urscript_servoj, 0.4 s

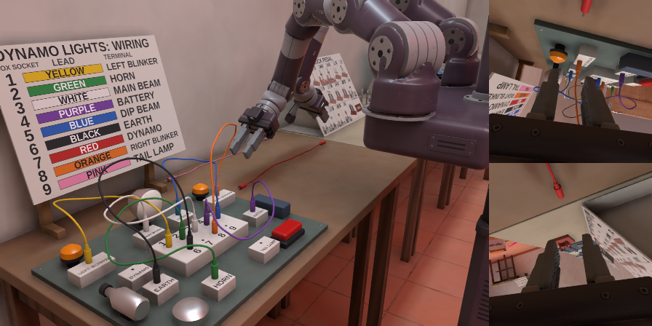R joints -6 57 13 92 108 -55 -13, 475 -324 111, 1 -78 -62, 99 -9 13, 32. L joints -30 63 12 77 131 -70 -22, 465 137 112, 2 81 -58, -100 -2 -6, 32. Torso joints 806. Base. Camera -184 1003 468, 56 -76 -34, -80 -59 0
servoj([-0.0976, 0.9899, 0.2295, 1.6017, 1.8887, -0.9636, -0.2193]) # right
rq_move(169) # right
servoj([-0.5266, 1.1040, 0.2120, 1.3418, 2.2850, -1.2283, -0.3761]) # left
rq_move(170) # left
set_torso([0.806])
set_base([0.000, 0.000, 0.0000])

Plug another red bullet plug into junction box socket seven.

servoj([-0.0380, 1.1901, 0.2118, 1.4382, 1.8587, -1.0141, -0.3429]) # right
servoj([-0.5436, 1.3612, 0.1361, 1.0802, 2.3954, -1.3550, -0.4550]) # left
set_base([0.000, 0.000, -0.0001])
